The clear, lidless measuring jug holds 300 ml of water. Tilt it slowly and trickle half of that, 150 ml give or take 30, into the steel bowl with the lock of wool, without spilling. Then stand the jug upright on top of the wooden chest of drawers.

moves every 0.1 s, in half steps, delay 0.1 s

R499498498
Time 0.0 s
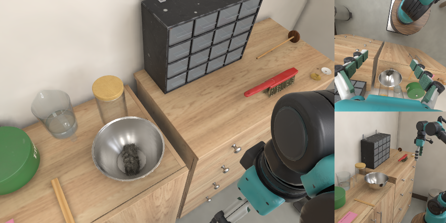C554 R540612281500600500415500447116

R495498504
R487500511500500500495
R472502523500502500500
R457504535500504500489
R442506551499504503500
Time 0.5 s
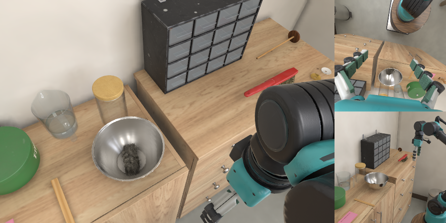C554 R535612285500600500415500447116

R430508564499504503483
R423510568499504503500
R421510569501504504494
R419508570501504504500
R419508570499504503493
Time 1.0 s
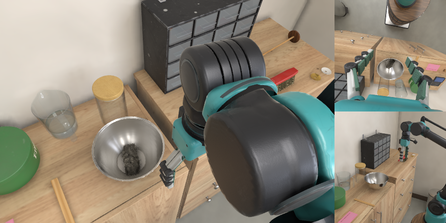C554 R516615302499600499413499451092

R420508572499506503500
R422510571501506504493
R421508569501504504500
R421508569499504504493
R420508572499506504500
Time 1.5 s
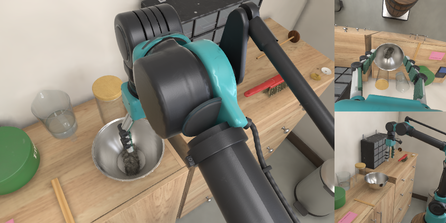C554 R494618322498600498411497455079

R422510571501506504493
R421510569501504502500
R421508569501504502494
R421508569501506502500
R421510569501506504493
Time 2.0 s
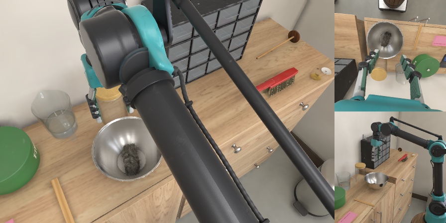C554 R470621343496600498409496460064

R421512569499504504500
R423514568499504503493
R423518568501504502500
R424522566501504504495
R426528565501504504500
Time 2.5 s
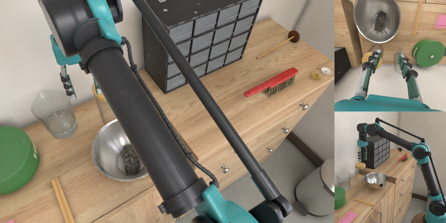C554 R451626360495600497407494463050

R428536565501506502496
R431546561501504502500
R435556556501504502500
R448562544
R464564530501502502500
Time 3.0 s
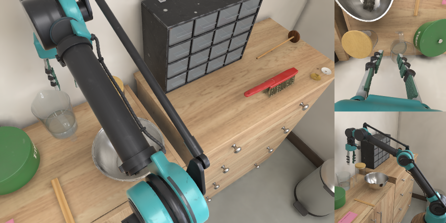C554 R432639377494600497406493467043

R481550518
R492532507
R498516501
hold
hold
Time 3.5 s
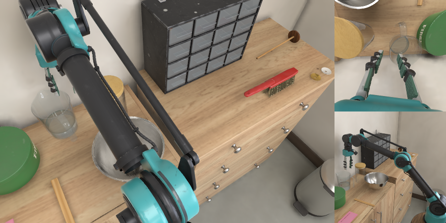C554 R428650381493600497406493467043

hold
hold
hold
R503494497
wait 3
R501504497500498500500
R501514497500494500500
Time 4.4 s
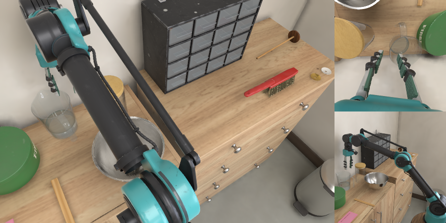C554 R429649380493600497406493467043

R501532496500492500500
R499546496500492500500
R497560497500494500500
R497568497
R496564495
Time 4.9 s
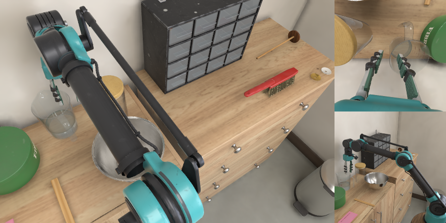C554 R428662380493600497408492462043

R496554495
R499538496
R499522498
hold
R501498497
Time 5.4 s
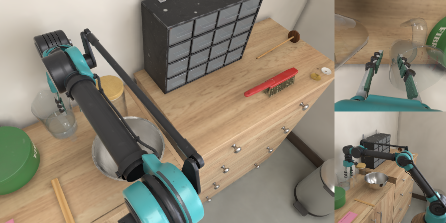C554 R427674380493600497408492462043

R501496497500500500460
R501496497501500502460
R501496497501500502460
hold
hold
R501496497500500500463
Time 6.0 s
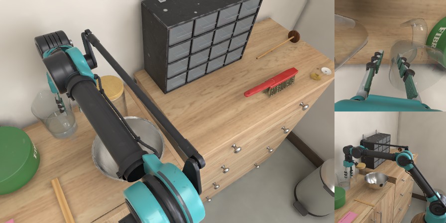C554 R427674380492600497408492462037

hold
hold
hold
hold
hold
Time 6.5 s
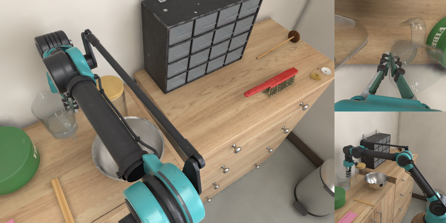C554 R427674379493600497408492462004

hold
R501490497
R503480497500502500500
R505460492500504500500
R509442488500506500500
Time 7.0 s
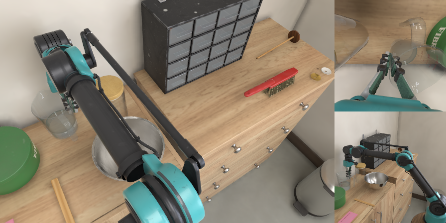C554 R427673379493600497408493462004

R515422482499508503500
R519414476499514503500
R528416464497524499500
R534428454495530498500
R536442447492534496500
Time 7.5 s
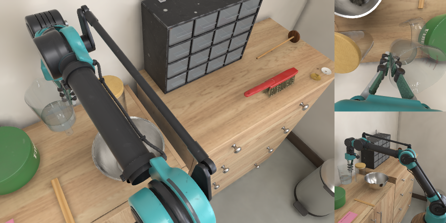C554 R433653373494600497403494477004

R536456447490534497500
R532464448491534499500
R532468448491536499500
R530474449491536499500
R528478449491534499500
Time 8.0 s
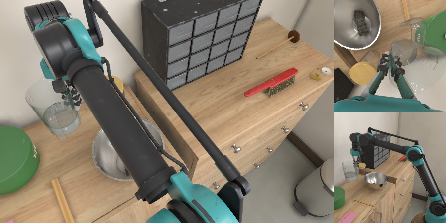C554 R441644360495600492400496507004

R527480450491534499500
R524480449489534500500
R522482449490536502500
R521486452490536502500
R521488452490534502500
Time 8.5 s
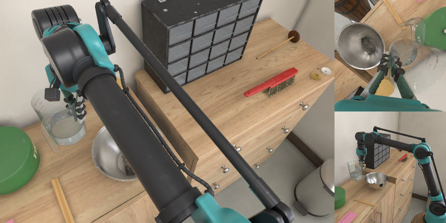C554 R447640347493599485408499539004

R517488453491534503500
R517486453491534503500
R515488454491534503500
R514488457491534505500
R514488457491534505500
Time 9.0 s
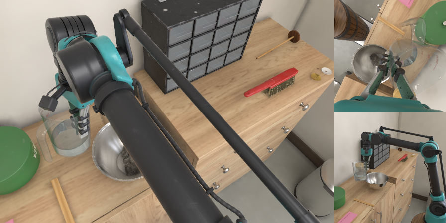C554 R452638335486597480425503566004

R513488459490534508500
R512490462490534508500
R512492464488534509500
R511492466489532510500
R510492469490532512500
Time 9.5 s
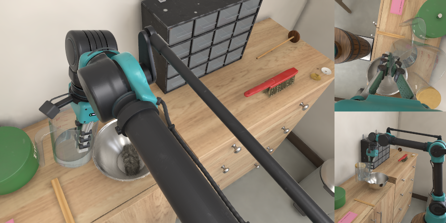C554 R455637325474594477450507586004

R511494471488530515500
R510496475486528516500
R510496479487524517500
R510498486489518517500
R509500490489514517500
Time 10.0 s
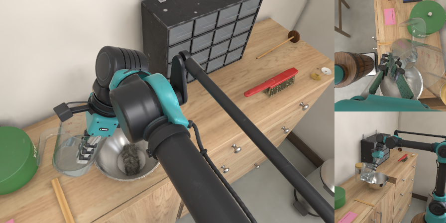C554 R457637317453585475475514596004

R509502497489508517500
R508502499492504518500
R507504502491502516500
R507504502493500515500
R506502504493500515500
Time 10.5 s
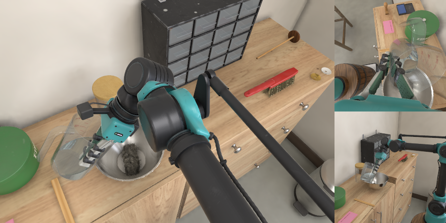C554 R459639317441575470478520595004

R505500502494500513500
R507500502494500513500
R506502500494500513500
R507502502494500513500
R507500502495500510500
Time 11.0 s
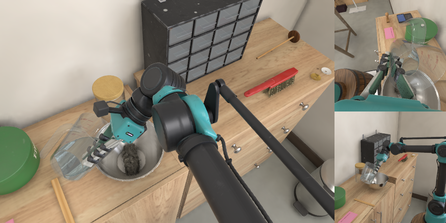C554 R461640318432564465475524594004

R504498501497500510500
R502498499498500507500
R502498499
R502496499499500503500
hold
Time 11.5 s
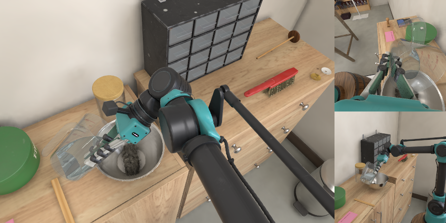C554 R461641318428559463474526593004

hold
hold
hold
R499496498
hold
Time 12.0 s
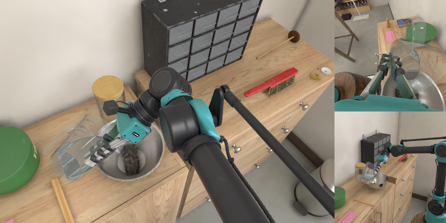C554 R462641318428558463473527593004

R499496498
hold
hold
hold
R501496497
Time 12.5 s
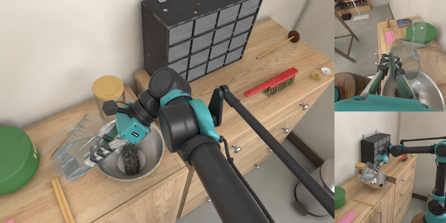C554 R461641318428558463473527593004

hold
hold
hold
hold
hold
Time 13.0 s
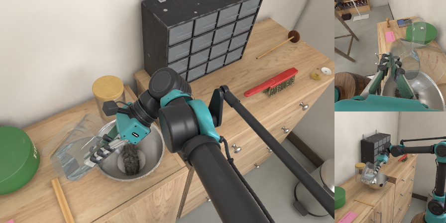C554 R461642318428558463473527593004

hold
hold
hold
R501496497501500504500
R502496499499500504500
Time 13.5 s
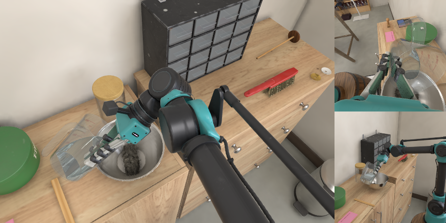C554 R461642318428558463473527593004

R502498499498500505500
R502498499498500505500
R502498499499500504500
R502496499499500504500
R502496499499500504500
